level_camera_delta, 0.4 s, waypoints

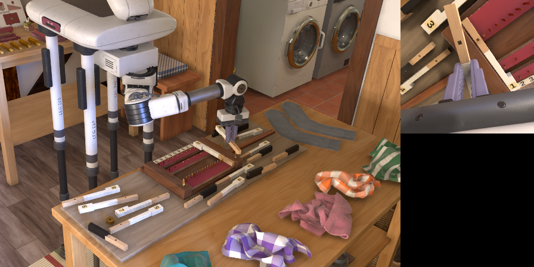R 179 923 1577, 1 100 -1, -93 1 -36, 11. Base. Camera 1043, 3 50 87, 100 -7 0

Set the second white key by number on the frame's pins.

R440531480500453501497 B500500500
